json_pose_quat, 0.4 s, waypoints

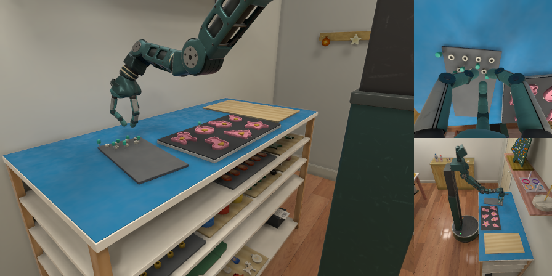R 621 40 865, 0 0 -100, -57 -82 0, 19, tips 0 -18 152, 15 9 152, -16 9 153. Base. Camera -139 509 1115, 61 -71 -34, -76 -65 -1
{"arm": {"position": [0.621, 0.040, 0.865], "rotation": [0.001, 0.954, -0.301, -0.001], "gripper": 0.019, "thumb": [0.000, -0.018, 0.152], "index": [0.015, 0.009, 0.152], "middle": [-0.016, 0.009, 0.153]}, "base": [0.000, 0.000, 0.000]}

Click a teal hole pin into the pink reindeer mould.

{"arm": {"position": [0.625, 0.052, 0.841], "rotation": [-0.002, 0.955, -0.298, -0.003], "gripper": 0.020, "middle": [-0.015, 0.009, 0.153]}}
